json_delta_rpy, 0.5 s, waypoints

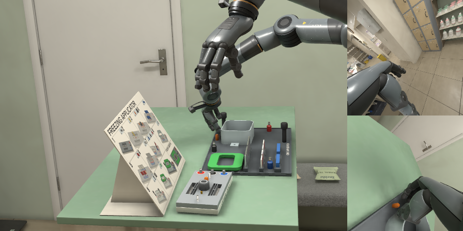R 573 -519 58, -33 -9 -94, 24 -97 1, 26, tips 17 25 123, 25 68 125, 6 68 125, -13 40 66. L 602 337 462, 0 0 -100, -71 -71 0, 96, tips 17 13 122, 29 -106 123, 6 -107 125, -18 -107 121. Camera 682 1517 748, 2 -96 -29, -100 0 -7

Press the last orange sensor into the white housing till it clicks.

{"right": {"position": {"x": 0.5, "y": 1.1, "z": -20.9}, "rotation": {"roll": 0.0, "pitch": -0.1, "yaw": 0.0}, "grip": 0.27, "thumb": {"thumb_x": 0.1, "thumb_y": -0.3, "thumb_z": 0.0}, "index": {"index_x": 0.0, "index_y": 0.1, "index_z": 0.0}, "middle": {"middle_x": 0.0, "middle_y": -0.3, "middle_z": 0.0}, "ring": {"ring_x": -0.2, "ring_y": 0.1, "ring_z": -0.3}}, "left": {"position": {"x": -0.2, "y": -0.3, "z": 0.1}}}
